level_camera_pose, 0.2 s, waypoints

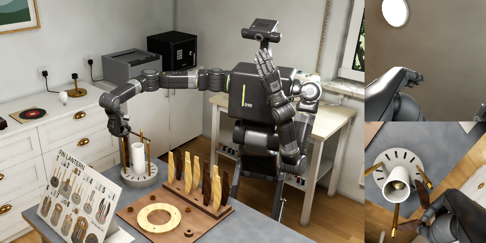R -259 815 1560, 48 53 70, -49 82 -29, 0, tips 15 38 125, 16 54 125, 7 45 63, -10 43 56, -22 42 51. L 328 431 1434, -34 -53 78, 21 76 61, 96, tips 15 12 123, 21 -106 124, 4 -106 125, -13 -107 122, -28 -104 102. Base. Camera 1885, 0 44 90, 100 0 0
R435704640548553570451582471000t500500500i500500500m500500500r500500500l500500500 L582608608466447578521576561096t500500500i500500500m500500500r500500500l500500500 B500500500

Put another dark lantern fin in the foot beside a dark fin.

R436705640538547580458585470000t502511496i502493498r500499500l501500500
